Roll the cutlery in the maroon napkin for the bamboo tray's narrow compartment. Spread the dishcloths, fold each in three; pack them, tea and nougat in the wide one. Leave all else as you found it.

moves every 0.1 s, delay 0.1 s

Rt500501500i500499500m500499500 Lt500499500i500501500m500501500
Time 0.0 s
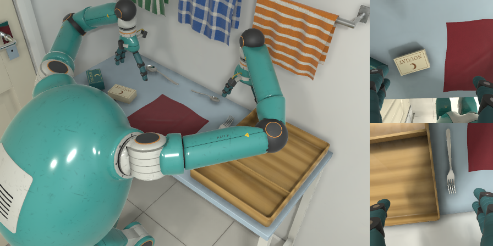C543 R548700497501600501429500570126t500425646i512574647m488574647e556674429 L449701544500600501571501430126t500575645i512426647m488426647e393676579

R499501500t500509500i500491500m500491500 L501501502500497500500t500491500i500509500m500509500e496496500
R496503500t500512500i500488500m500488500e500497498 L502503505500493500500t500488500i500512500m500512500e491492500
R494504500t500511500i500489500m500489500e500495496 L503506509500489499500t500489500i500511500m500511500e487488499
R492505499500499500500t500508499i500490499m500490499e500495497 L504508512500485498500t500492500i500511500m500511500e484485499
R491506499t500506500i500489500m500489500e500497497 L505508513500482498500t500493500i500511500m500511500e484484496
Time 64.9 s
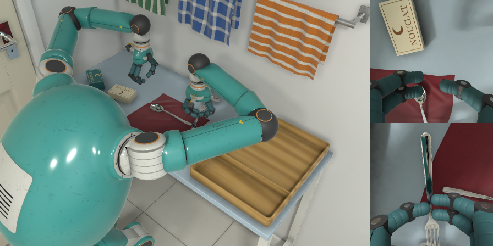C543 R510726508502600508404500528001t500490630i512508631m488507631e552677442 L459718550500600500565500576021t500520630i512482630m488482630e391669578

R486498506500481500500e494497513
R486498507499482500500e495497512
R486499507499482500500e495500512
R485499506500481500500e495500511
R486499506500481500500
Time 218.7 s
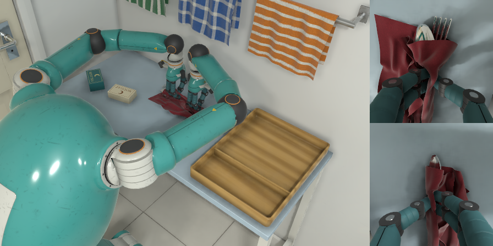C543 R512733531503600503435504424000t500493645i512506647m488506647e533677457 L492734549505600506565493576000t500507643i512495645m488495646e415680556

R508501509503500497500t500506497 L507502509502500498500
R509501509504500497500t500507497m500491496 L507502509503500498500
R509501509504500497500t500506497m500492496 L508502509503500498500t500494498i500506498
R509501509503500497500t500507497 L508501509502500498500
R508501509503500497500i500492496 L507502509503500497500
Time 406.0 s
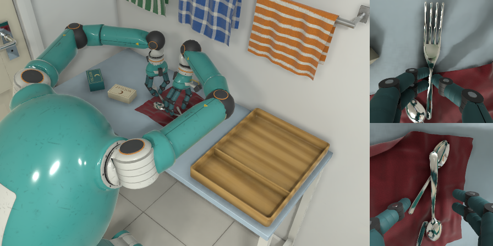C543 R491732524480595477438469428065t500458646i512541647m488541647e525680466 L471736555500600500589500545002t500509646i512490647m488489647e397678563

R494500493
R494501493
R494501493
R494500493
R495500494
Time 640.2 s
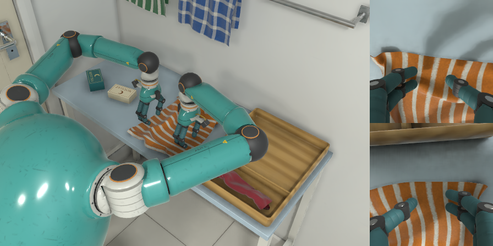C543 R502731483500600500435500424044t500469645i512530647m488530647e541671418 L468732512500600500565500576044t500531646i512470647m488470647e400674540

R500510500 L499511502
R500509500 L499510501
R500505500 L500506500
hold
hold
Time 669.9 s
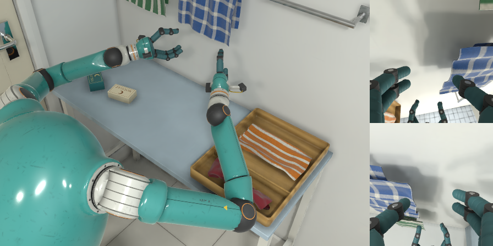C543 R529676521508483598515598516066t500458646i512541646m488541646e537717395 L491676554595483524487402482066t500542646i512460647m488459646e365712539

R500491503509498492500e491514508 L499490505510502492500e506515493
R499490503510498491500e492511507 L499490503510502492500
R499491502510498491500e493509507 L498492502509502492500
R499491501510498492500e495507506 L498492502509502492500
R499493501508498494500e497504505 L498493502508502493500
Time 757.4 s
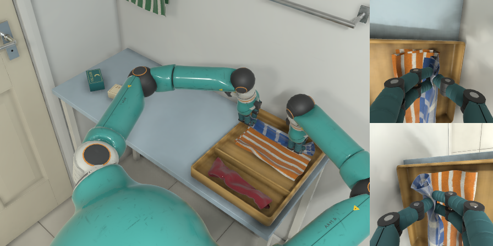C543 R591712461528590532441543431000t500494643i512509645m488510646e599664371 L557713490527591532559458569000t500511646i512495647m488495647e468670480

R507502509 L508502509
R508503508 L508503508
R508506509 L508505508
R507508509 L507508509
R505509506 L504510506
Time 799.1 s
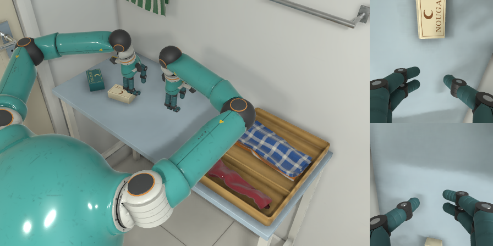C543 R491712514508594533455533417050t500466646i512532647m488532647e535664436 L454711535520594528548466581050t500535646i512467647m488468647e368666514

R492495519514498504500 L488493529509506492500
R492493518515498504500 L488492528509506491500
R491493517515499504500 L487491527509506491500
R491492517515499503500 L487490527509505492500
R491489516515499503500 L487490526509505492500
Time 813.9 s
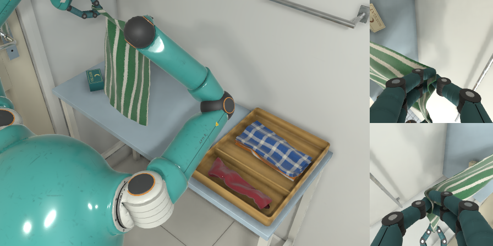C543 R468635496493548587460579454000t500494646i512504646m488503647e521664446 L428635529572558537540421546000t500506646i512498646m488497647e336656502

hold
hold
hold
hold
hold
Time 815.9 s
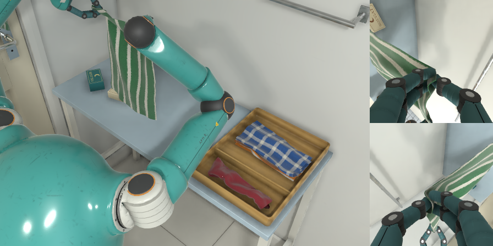C543 R468635496493548587460579454000t500494646i512504646m488503647e521664446 L428635529572558537540421546000t500506646i512498646m488497647e336656502

hold
hold
hold
hold
hold
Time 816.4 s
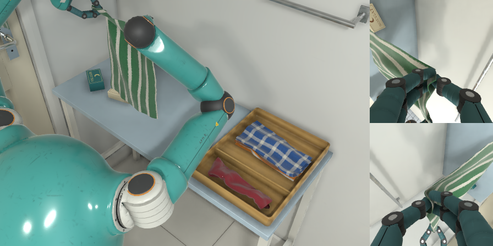C543 R468635496493548587460579454000t500494646i512504646m488503647e521664446 L428635529572558537540421546000t500506646i512498646m488497647e336656502

hold
hold
hold
hold
hold
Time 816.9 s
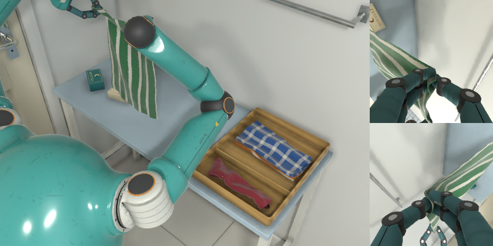C543 R468635496493548587460579454000t500494646i512504646m488503647e521664446 L428635529572558537540421546000t500506646i512498646m488497647e336656502

hold
hold
hold
hold
hold
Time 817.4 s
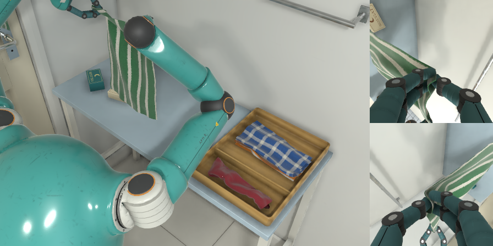C543 R468635496493548587460579454000t500494646i512504646m488503647e521664446 L428635529572558537540421546000t500506646i512498646m488497647e336656502

R507500500e509496493 L508500499
R515500499500501499500e520494486 L516500498
R524501498e526494480 L523501498
R528501497500501499500e530493473 L528501498501500499500
R529501498499502499500e531491469 L530501499
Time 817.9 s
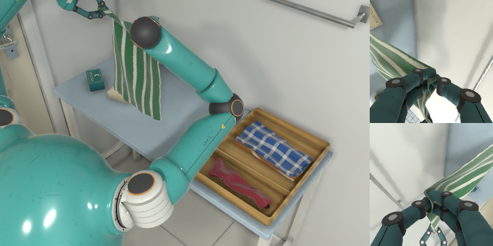C543 R474636496495548588460580454000t500494646i512504646m488503647e529662441 L434635529572559537540421547000t500506646i512498646m488497647e341656504

R529501499499502499500e529490467 L529502499
R529501500500501498500e525491467 L528501500501500499500
R528500500500501498500e519496474 L528500501
R527502502500502499500e514504482 L527503503
R526502504500502499500 L526502504501500499500
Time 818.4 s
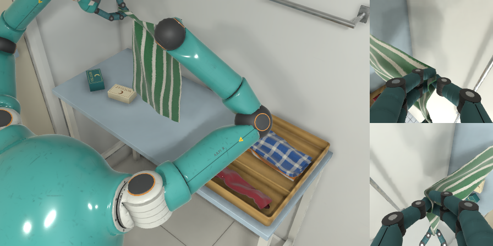C543 R490636495499549587462580455000t500494646i512504646m488503647e543658424 L451636529573557537539420545000t500506646i512498646m488497647e355655509

R526503505500501498500 L526504506501500499500
R525501506500501498500 L525502507
R524502508500502499500 L523502508501501499500
R523502510500502499500 L522502509501501498500
R522502511500502498500 L521503511501500498500
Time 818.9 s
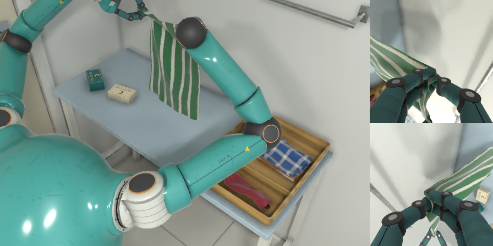C543 R504637498503549587462581456000t500494646i512504646m488503647e548662418 L465637532574555538538419544000t500506646i512498646m488497647e366655511

R521503512501502498500 L521504513
R521504512501501498500 L520504514502499499500
R521504513501501498500 L520504514502499498500
R522504514502501498500 L521504514502500498500
R521505514502501498500 L520505515502500498500
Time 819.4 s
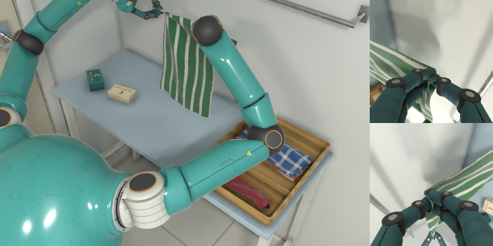C543 R516639505507548588464583458000t500494646i512504646m488503647e549664416 L477639539576552539536417542000t500506646i512498646m488497647e375656512

R521505514502501498500 L521506515502500498500
R521506515501502498500 L521507516502499499500
R521506516501502498500 L521506516502499499500
R521507517502501498500 L520506516503500498500
R521507517502501498500 L520507517
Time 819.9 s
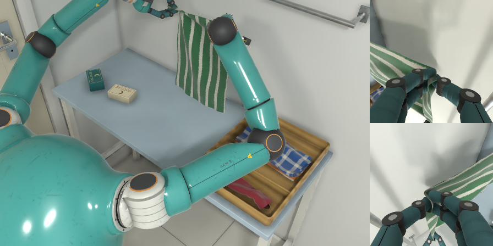C543 R528642514511545589466585461000t500494646i512504646m488503647e550668415 L488642548577549541534415540000t500506646i512498646m488497647e385658512

R520507517501501497500 L520507518502499498500
R519506516501501498500 L519506517502499498500
R517506515502501498500 L516506516502499499500
R513505512 L512504512
R508504509 L509503508501500499500
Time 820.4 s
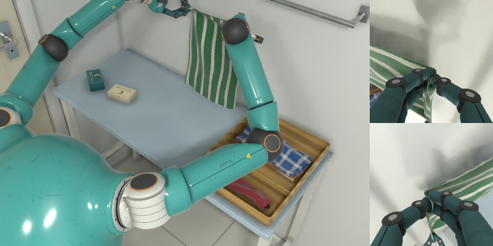C543 R539645523514542590469588463000t500494646i512504646m488503647e550670417 L499646557578546543531412537000t500506646i512498646m488497647e395660511

R504502504 L505501504
R501500501
hold
L499500500
R500500500
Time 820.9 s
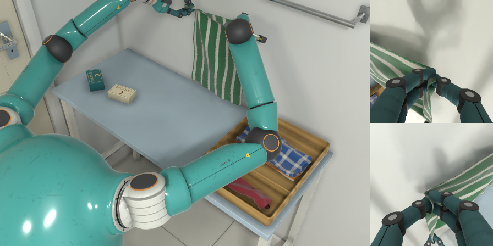C543 R542646525514542590469588464000t500494646i512504646m488503647e549671418 L501647560578545544531412536000t500506646i512498646m488497647e397660510

hold
hold
hold
hold
hold
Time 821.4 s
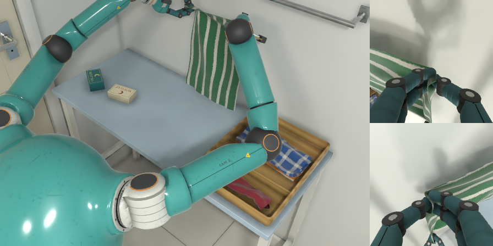C543 R542646525514542590469588464000t500494646i512504646m488503647e549671418 L501647560578545544530412536000t500506646i512498646m488497647e397660510

hold
hold
hold
hold
hold
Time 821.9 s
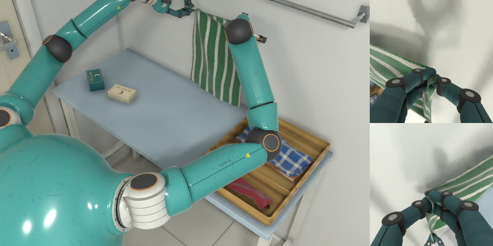C543 R542646525514542590469588464000t500494646i512504646m488503647e549671418 L501647560578545544530412536000t500506646i512498646m488497647e397660510

hold
hold
hold
hold
hold
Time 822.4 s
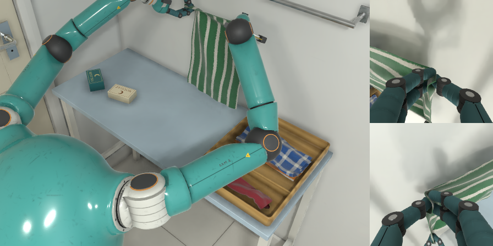C543 R542646525514542590469588464000t500494646i512504646m488503647e549671418 L501647560578545544530412536000t500506646i512498646m488497647e397660510

hold
hold
hold
hold
hold
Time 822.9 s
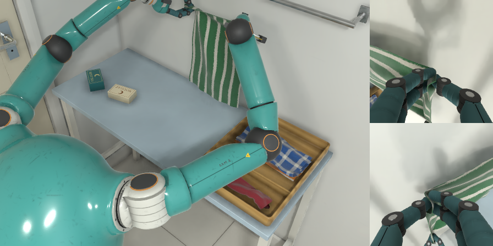C543 R542646525514542590469588464000t500494646i512504646m488503647e549671418 L501647560578545544530412536000t500506646i512498646m488497647e397660510

hold
hold
hold
hold
hold
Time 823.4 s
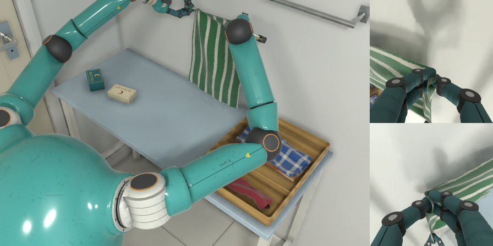C543 R542646525514542590469588464000t500494646i512504646m488503647e549671418 L501647560578545544530412536000t500506646i512498646m488497647e397660510

hold
hold
hold
hold
hold
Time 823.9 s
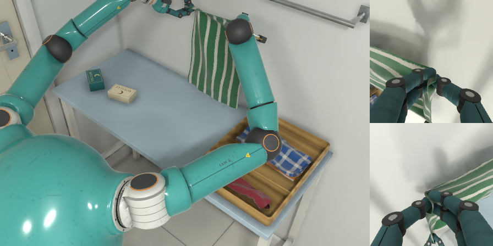C543 R542646525514542590469588464000t500494646i512504646m488503647e549671418 L501647560578545544530412536000t500506646i512498646m488497647e397660510

hold
hold
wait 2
R505505505500501500500 L505504506
R509510511 L509510511
R510518512 L510518512
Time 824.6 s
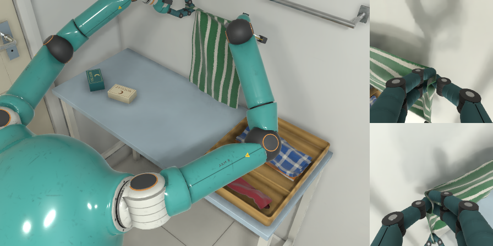C543 R543648527515542590469588464000t500494646i512504646m488503647e549671418 L503648561578545544530412536000t500506646i512498646m488497647e398660510

R508523509 L508524510
R504526504 L503527504
R499528499500501500500 L499528499499500501500
R495527494497501502500 L495527495497500503500
R492524491494501504500 L492524491495499504500
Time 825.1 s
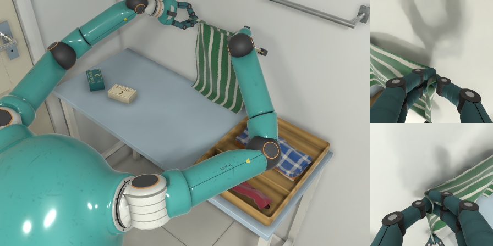C543 R545662529516543589468588464000t500494646i512504646m488503647e550678417 L505662564577546543532413537000t500506646i512498646m488497647e399667511

R489522488493502504500 L489522488494499505500
R487521485493502504500 L487521485494500506500
R485520482493502504500 L485520482494500506500
R483519480493501504500 L484520480494500505500
R482519480493501505500 L483520480494500505500
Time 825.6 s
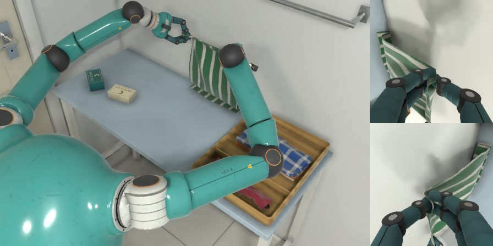C543 R538674521515554583461580454000t500494646i512504646m488503647e552682413 L498674556572558539539420546000t500506646i512498646m488497647e392671513

R483519481493502505500 L483519480494500506500
R484519481492502504500 L484519481493500506500
R484520482492501504500 L485520482493500506500
R485520484492501505500 L486520483494500506500
R486520484492501505500 L486520484494500506500
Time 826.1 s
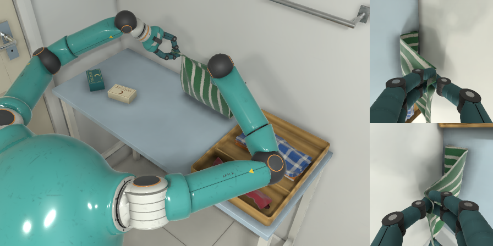C543 R529685511512566574453569446000t500494646i512504646m488503647e553684410 L489685545565569532547431555000t500506646i512499645m488497647e384675514

R486521484492501504500 L486521484493500507500
R486521484492501504500 L487521483493500507500
R485520484492501505500 L487520484494500506500
R485520484492501504500 L486521484494499506500
R485520484492501504500 L486520483494499506500
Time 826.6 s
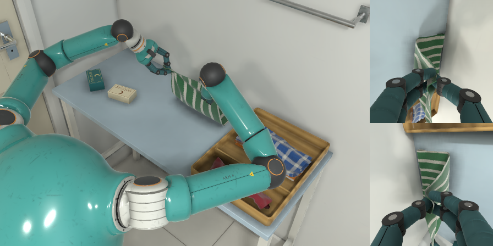C543 R521696501507577563446556437000t500494646i512504646m488503647e553687409 L481697536556579524553443563000t500506646i512499645m488497647e379677515

R486520484492502504500 L486520483494500506500
R486521484492502504500e501503498 L486521484493500507500
R486521484492501504500 L487520484494500507500e494502500
R486520484492501504500 L487520483494500506500
R485520484492500504500 L486520484494499506500
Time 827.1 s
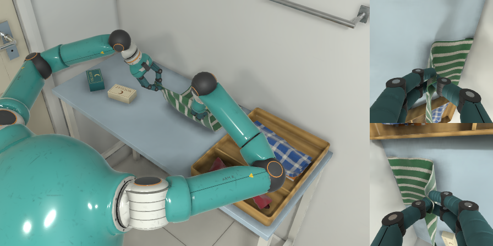C543 R513708492503586551441543432000t500494646i512504646m488503647e553689408 L473708526546587515559457569000t500506646i512499645m488497647e375680515

R486520484492500504500 L485521484494500507500
R486520484493501504500 L486520484495500506500
R485520484493501504500 L486520483494500506500
R485520483492501504500 L486520483494500506500
R486520483492501504500 L486520483494500506500
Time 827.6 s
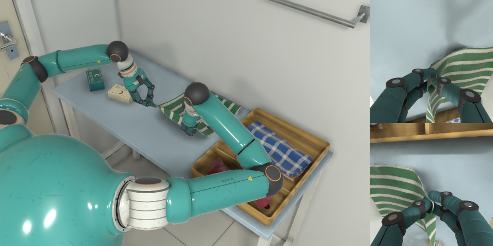C543 R504719483496592539437528428000t500494646i512504646m488503647e552694408 L464720517536593505562472573000t500506646i512499645m488497647e372683515

R486519484492500504500 L486520482494500507500
R485519483491500504500 L486519483494500508500
R485519483490500504500 L486519483493500508500
R486517485491500504500 L487517484494500506500
R488515486493501503500 L488515485495500505500
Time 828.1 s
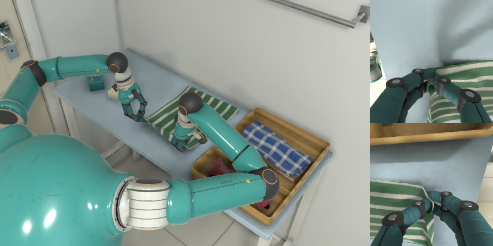C543 R496730473490597523435511425000t500494646i512504646m488503647e551699408 L456731507523597494565489575000t500506646i512499645m488497647e370687514

R490509488495500502500 L490510488496500504500
R492504491497500502500 L493505492497500503500
R495502495498500501500 L496502496
hold
hold
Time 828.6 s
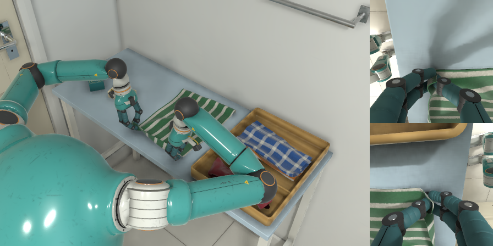C543 R492734468487598516435504424000t500494646i512504646m488503647e550702408 L452734502518598489565497576000t500506646i512499645m488497647e369690514

L500500500
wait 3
R498500497 L497500496
R495500493 L494500493
R494500490 L492499492
R494500491 L492499491499500499500
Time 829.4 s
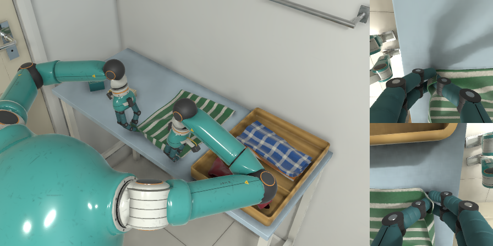C543 R490734466487598516435504424000t500494646i512504646m488503647e550702408 L450734500518598489565496576000t500506646i512499645m488497647e367690514

R494500491 L493500491
R494500492500499500500 L494500493
R497500495 L496500496
hold
hold
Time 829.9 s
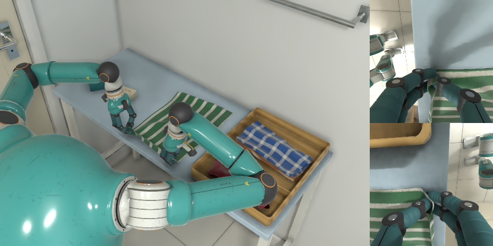C543 R488734462487598516435504424000t500494646i512504646m488503647e550703407 L447734497519598489565496576000t500506646i512499645m488497647e364690513

hold
R497499497499500501500 L497500496499500501500
R495499495498500502500 L494500493499500502500
R495500494 L493500492499500502500
R495500494498500501500 L493500492498500502500
L496500495
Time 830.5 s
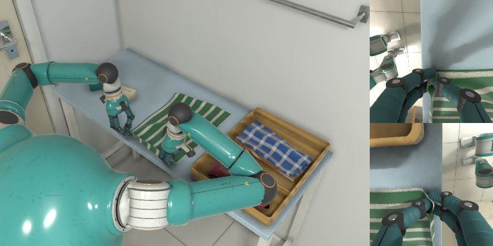C543 R486734460485598515435501424000t500494646i512504646m488503647e550703407 L445734494516598488565499576000t500506646i512499645m488497647e363689513

hold
R500500500 L500500500
hold
R500499500 L500499501
R502492503501500499500 L502492503501500499500
R505484505503501498500e505482502 L505484506503500498500
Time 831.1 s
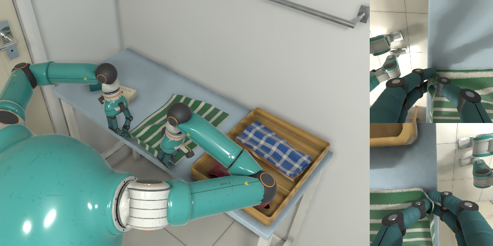C543 R485733460484598513435500424000t500494646i512504646m488503647e550703408 L444734493516598486565500576000t500506646i512499645m488497647e363689513

R508476508505501498500e507472501 L508476509504500497500
R509470510505500497500e505474504 L510471511505500496500
R510468511505500496500e503474505 L511469513505500495500
R510468512506500496500e504469501 L511469514505500495500
R510469513507499496500e504472499 L512469514506500495500
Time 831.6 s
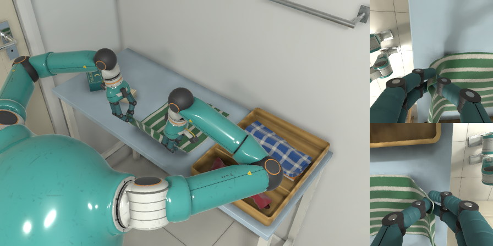C543 R490718465490597523435511425000t500494646i512504646m488503647e552691410 L449719499523597495565489576000t500506646i512499645m488497647e365683514

R512469513508499496500 L512469513506500494500
R512469513508500496500 L512470514506500493500
R512469514509499496500 L512469515507500493500
R513470515509499496500 L512469515507501493500
R514471515509499496500 L512470514506501493500
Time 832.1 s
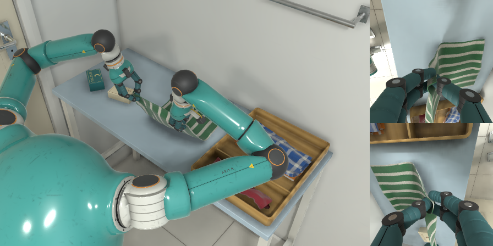C543 R497701473497593537438528427000t500494646i512504646m488503647e553679410 L456702507534594506563472573000t500506646i512499645m488497647e368676515

R514471515509499496500 L513470515506500493500
R514471516509500495500 L513471516507500493500e505485499
R514472516509500495500 L514472516507500493500
R514474516509499496500 L514472517506500492500
R515475517508499496500 L514474517506501493500
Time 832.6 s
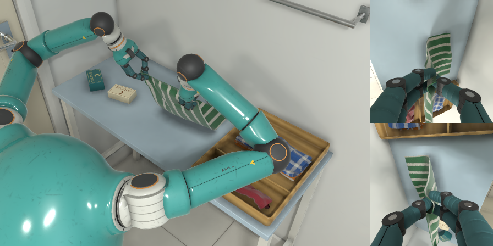C543 R505685482504585552442544432000t500494646i512504646m488503647e553672409 L464686516546587517558456568000t500506646i512499645m488497647e371669514

R516474518508499495500 L515474517507501493500
R516474518509498495500 L516473518507500493500
R516473519509498496500 L516472519507500493500
R517473519508499496500 L516472520507501493500
R518473520508499495500 L516473520507501494500
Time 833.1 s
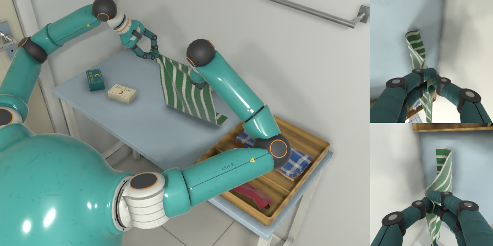C543 R514670492509576565448559439000t500494646i512504646m488503647e553668409 L473670526557578526552441561000t500505646i512499645m488497647e376664514

R518475521509498495500 L517474521507500494500
R518476521509498496500 L519476521507500493500
R519479521508499496500 L519478522507501493500
R520482522508499495500 L518481523507501493500
R520486523509498495500 L519485523507500493500
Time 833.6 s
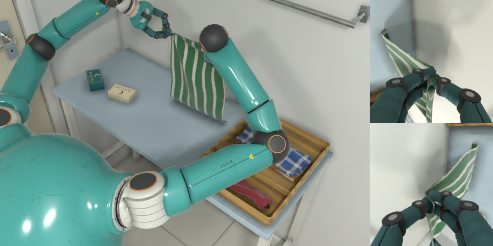C543 R524656504513564576455572447000t500494646i512504646m488503647e552665411 L483657539566566534545428552000t500505646i512499645m488497647e383660513

R520490523509498495500 L520489523507500493500
R522493523508499496500 L521493524506500494500
R522496524507499496500 L521496526506500495500
R522497526507498496500 L521497526506500495500
R523498526506498496500 L522497526505501494500
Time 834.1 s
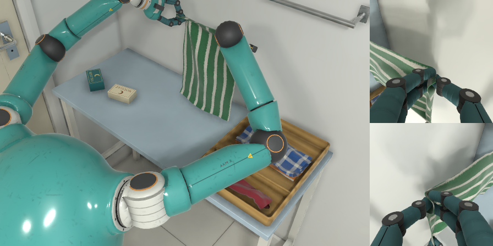C543 R536652518515551585463582457000t500494646i512504646m488503647e551667413 L495652552573555541537418543000t500505646i512499646m488497647e391660512

R522498524506499497500 L521498525505501495500
R520499522506499497500 L519498523505500496500
R516500517505499497500 L515499518504500496500
R511500512 L510500513503500497500
R505500506502500499500 L505500507
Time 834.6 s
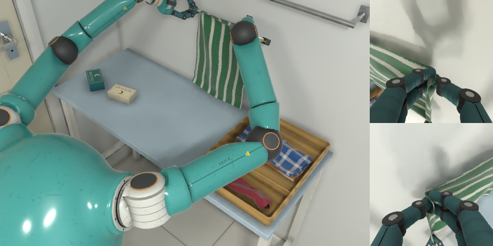C543 R547651530515542589469588464000t500494646i512504646m488503647e549670417 L505651564578545543531412536000t500505645i512499646m488497648e402661509

R502499502
R501500500500500500500
hold
hold
hold
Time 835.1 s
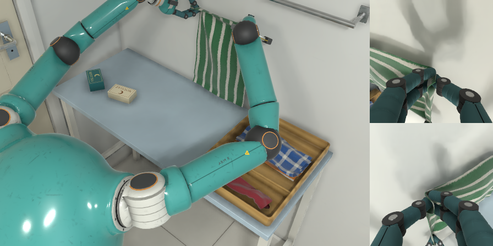C543 R547651531515542590469588464000t500494646i512504646m488503647e549670418 L506651565578544544530412535000t500505645i512499646m488497648e403661508

hold
hold
hold
hold
hold
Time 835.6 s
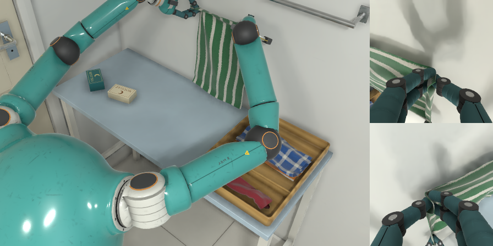C543 R547651531515542590469588464000t500494646i512504646m488503647e549670418 L506651565578544544530412535000t500505645i512499646m488497648e403661508

hold
hold
hold
hold
hold
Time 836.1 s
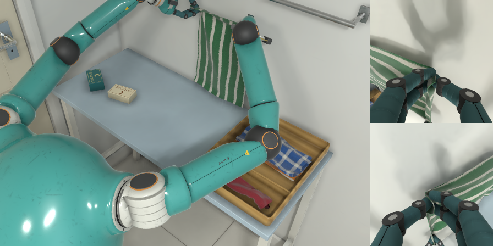C543 R547651531515542590469588464000t500494646i512504646m488503647e549670418 L506651565578544544530412535000t500505645i512499646m488497648e403661508

hold
hold
hold
hold
hold
